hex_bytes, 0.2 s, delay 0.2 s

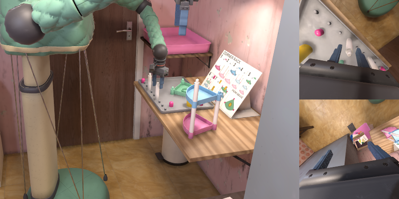R 105 249 1073, 0 100 0, -3 0 100, 110. L 91 815 1965, -1 100 0, -74 -1 68, 44. Base. Camera 1712, 2 42 91, 100 -5 0

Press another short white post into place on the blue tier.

8008008008008008000008057FC80E8008008009A5800800800
